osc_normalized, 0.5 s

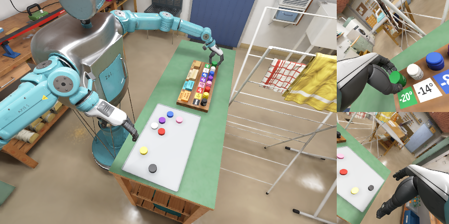R 368 -330 308, 0 0 -100, 100 0 0, 96, tips 15 -12 123, 21 106 124, 4 106 125. L 619 552 66, 1 -2 -100, -98 -20 0, 39, tips 15 -20 124, 24 -74 125, 6 -73 125. Base. Camera 602 -576 797, -17 60 -78, 95 32 4

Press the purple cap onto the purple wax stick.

[0.000, 0.000, 0.000, 0.000, 0.000, 0.000, -1.00, 0.000, 0.000, 0.000, 0.000, 0.000, 0.000, 0.000, 0.000, 0.000, -0.007, -0.021, 0.067, 0.000, 0.000, 0.000, -0.02, -0.001, 0.005, 0.000, -0.001, -0.008, 0.000, 0.000, -0.007, 0.007, 0.000, 0.000, 0.000]
